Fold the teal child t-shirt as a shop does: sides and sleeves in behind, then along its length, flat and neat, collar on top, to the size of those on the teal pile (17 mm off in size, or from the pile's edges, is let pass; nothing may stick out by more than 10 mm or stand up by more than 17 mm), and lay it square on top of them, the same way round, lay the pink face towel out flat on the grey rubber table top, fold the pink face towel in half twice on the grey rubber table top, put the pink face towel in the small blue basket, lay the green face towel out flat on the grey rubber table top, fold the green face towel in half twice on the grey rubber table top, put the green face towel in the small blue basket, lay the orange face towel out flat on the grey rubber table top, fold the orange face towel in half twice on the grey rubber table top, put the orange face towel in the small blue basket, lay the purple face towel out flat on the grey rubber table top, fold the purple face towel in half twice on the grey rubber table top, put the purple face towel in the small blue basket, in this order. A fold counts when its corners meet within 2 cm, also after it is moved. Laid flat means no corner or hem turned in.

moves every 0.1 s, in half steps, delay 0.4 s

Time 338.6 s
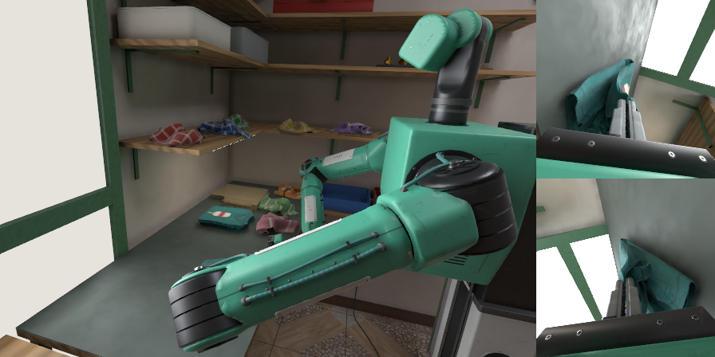C517 R495633461405531503531595495003e557577544 L491631433414532540469405509003e487577342

R507510499 L507512499
L504506499
hold
L502498499
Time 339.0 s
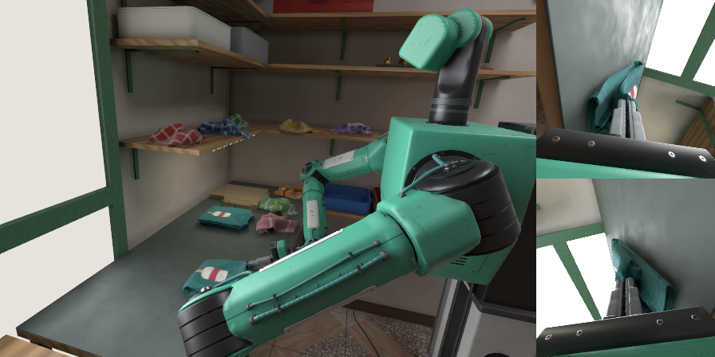C517 R497638461405530501530595495003e558580543 L493636432414531540470405509003e491584340

hold
R503498498501500502500
R506498495501502502500 L506498498501500502500
R512500493 L512498496
R514500492500504500500 L515500493
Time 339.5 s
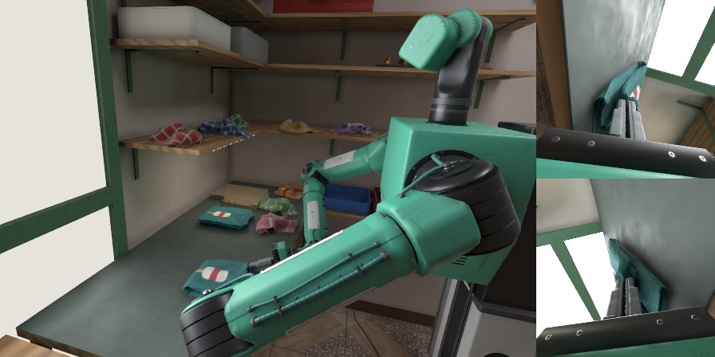C517 R498639461405531500531595495003e559580544 L494638432414531540470405509003e492586341

R514500492 L512500493501500502500e510514487
R508498494500502500500 Le509512485
L503498498
hold
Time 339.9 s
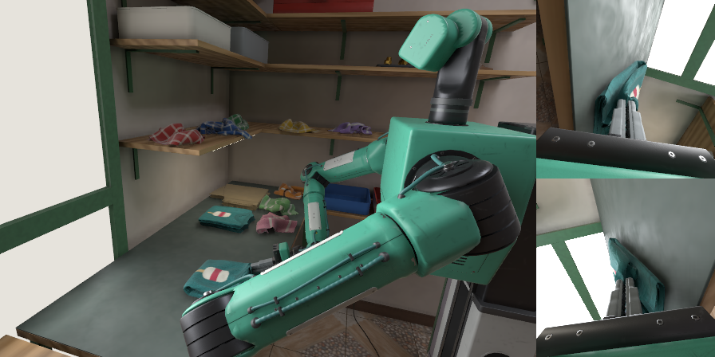C517 R499639460405530501530595495003e559581543 L495638432414531540470405509003e492586341

hold
hold
hold
R503498500502502499513 L502496499500500500513
R503496500502502499514 L503494498499500498514
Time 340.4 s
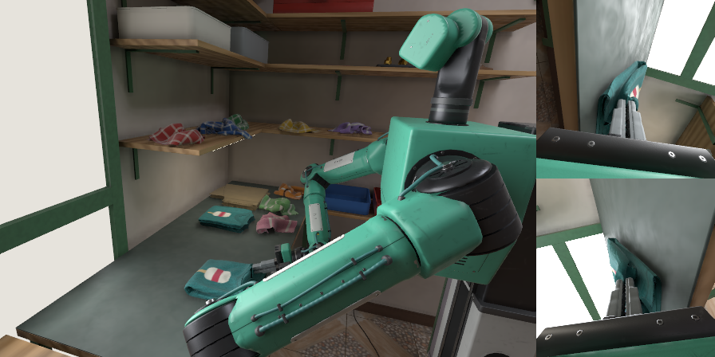C517 R500639459405530503530595495003e559583542 L496638431413530540471405508003e494588339

R508494497 L508494497
R515492496499500498500 L514494495499500498500
R524494494499500496500 L521496491499500496500
R529494492499500496500e500500500 L525496490499500496500
R533492490499502493500 L525492490498500494500
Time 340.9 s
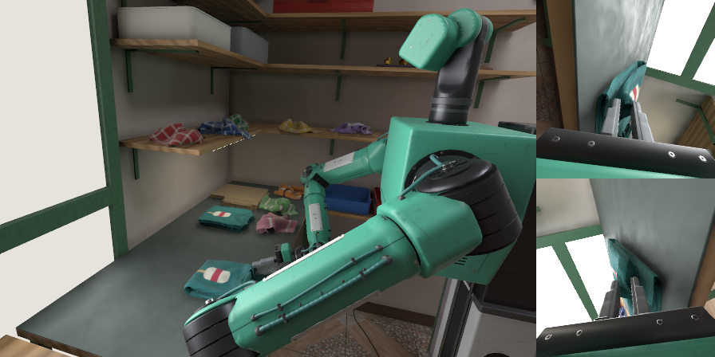C517 R501638459405531504531595495017e559583542 L496637431414531540470405509017e494588339

R533488490497502490503 L525488490497500490503
R535482493497504487500 L527482489496500485500
R538474493498504484500 L529476488496500485500e494488495
R531474494497504487500 L523476490496500488500
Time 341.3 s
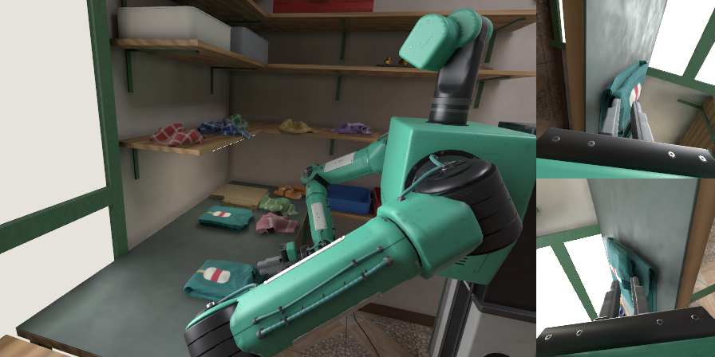C517 R505638459406533504533594494017e559583542 L500637429414533540468406509017e494589338

R521480494498502491500 L515482493497500490500
R510490497499502496500 L508490497
R504496499
R502498499500500500500
